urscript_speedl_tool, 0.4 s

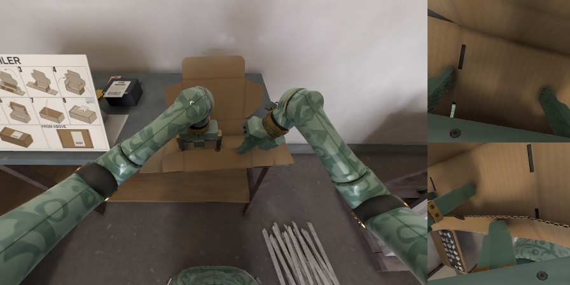R 88 414 301, -52 85 3, 85 52 8, 0. L -46 451 338, -1 99 13, 100 0 9, 110. Base. Head 0 52. Camera 467, 0 78 62, 100 0 0

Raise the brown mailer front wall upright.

speedl(in_tool([0.007, 0.006, 0.011, -0.12, -0.07, -0.02]), a=5) # right
rq_move(255) # right
speedl(in_tool([0.000, 0.000, 0.000, 0.00, 0.00, 0.00]), a=5) # left
rq_move(0) # left
set_base([0.000, 0.000, 0.000])
set_head([0.00, 0.00])
